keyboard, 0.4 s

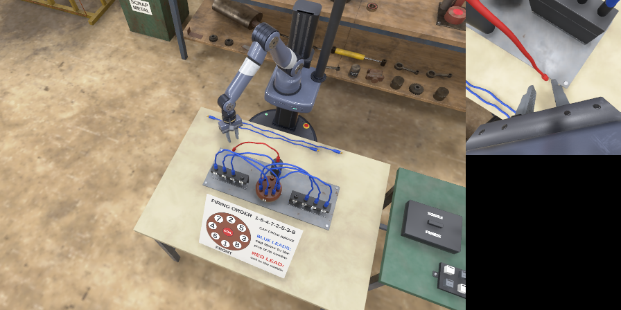R -40 1409 891, 11 96 -27, -90 -2 -44, 34. Base. Camera 1529, -3 87 49, 100 3 0

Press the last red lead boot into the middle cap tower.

> a4 f68 w5 k5 e2 j1
